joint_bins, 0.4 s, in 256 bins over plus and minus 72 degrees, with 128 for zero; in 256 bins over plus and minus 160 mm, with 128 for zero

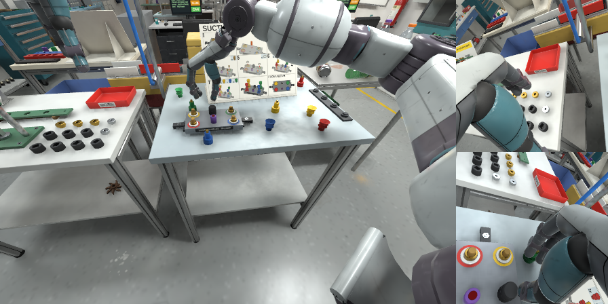R joints 127 72 -79 109 88 -64 10, 738 -342 97, -1 1 -100, 88 48 -1, 41, tips 22 27 154, 34 89 155, 9 89 154. L joints 139 24 -74 99 69 -98 70, 768 -45 265, 0 0 -100, -100 0 0, 119, tips 22 14 152, 30 -130 154, 6 -130 154. Torso joints 281. Base. Camera 241 -51 373, 55 -44 -71, -62 -78 0

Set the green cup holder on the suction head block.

127 116 127 113 128 130 122 89 128 128 128 128 128 128 128 128 128 128 128 128 128 128 128 128 255 128 128 128 128 128 128 128 128 128 129 128 128 128
